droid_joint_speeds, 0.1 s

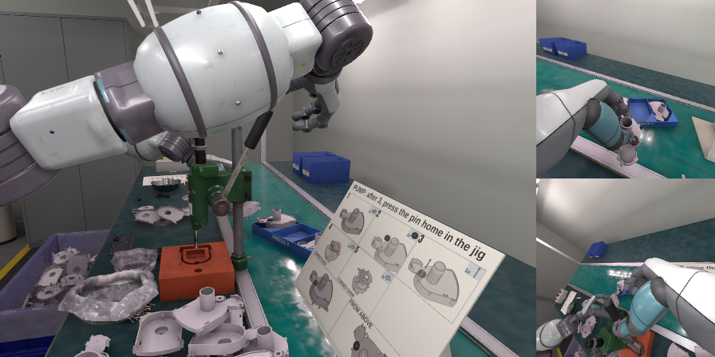R joints 135 30 -68 33 125 -91 27, 945 -225 1201, -45 79 -42, 88 31 -36, 72, tips 21 11 153, 30 104 155, 6 104 154. L joints 127 47 -92 101 47 -57 114, 919 133 921, 34 -52 -78, -84 -55 0, 19, tips 21 -38 152, 34 -77 155, 8 -78 154. Torso joints 284. Base. Camera 724 -904 1231, 26 94 -23, 96 -27 1

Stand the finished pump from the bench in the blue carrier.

[-0.02, -0.01, 0.00, -0.03, 0.00, 0.00, -0.02, 0.39, 0.000, 0.000, 0.000, 0.000, 0.000, 0.000, 0.000, 0.000, 0.000, 0.03, -0.32, -0.05, -0.98, 1.04, 0.77, -1.50, 0.96, 0.000, 0.000, 0.000, 0.000, 0.000, 0.000, 0.000, 0.000, 0.000, 0.011, 0.000, 0.000, 0.00]
